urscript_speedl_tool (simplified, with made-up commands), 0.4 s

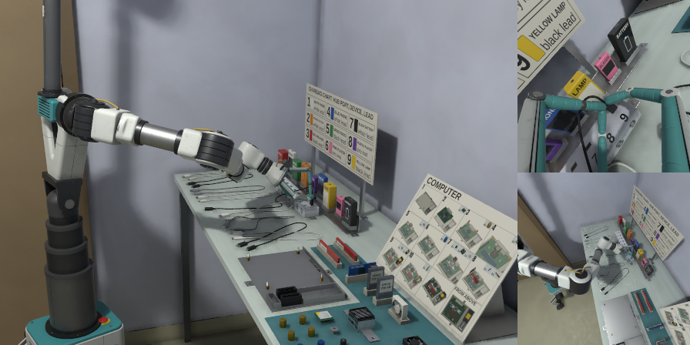R 213 743 1973, 84 53 -9, -53 78 -33, 4, tips 0 -2 167, 14 1 168, -8 1 165. Base. Camera 796, 0 31 95, 100 -1 0

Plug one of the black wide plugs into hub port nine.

speedl(in_tool([-0.001, -0.023, -0.016, 0.01, -0.01, 0.02]), a=5)
rq_move(225)
set_thumb([0.000, -0.054, 0.008])
set_index([0.034, 0.012, 0.007])
set_middle([-0.032, 0.019, 0.009])
set_base([0.000, 0.000, 0.000])
